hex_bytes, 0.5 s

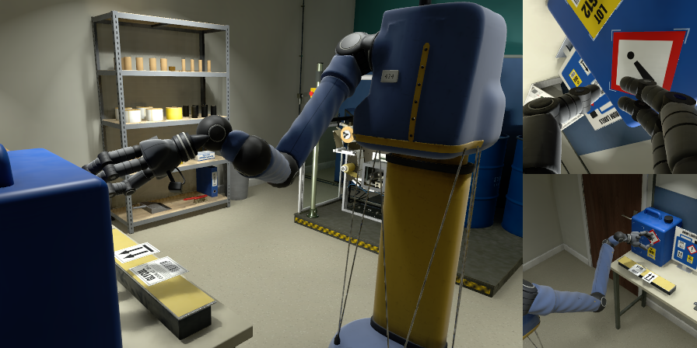R -328 219 730, -87 39 -29, 0 -61 -80, 24, tips 0 -24 177, 15 23 178, -15 23 178. Base. Camera 482, 0 25 97, 100 -1 0

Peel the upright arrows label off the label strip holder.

8235D97127CB8D295ED6D8008008008008008008008008007FD7FF7FD
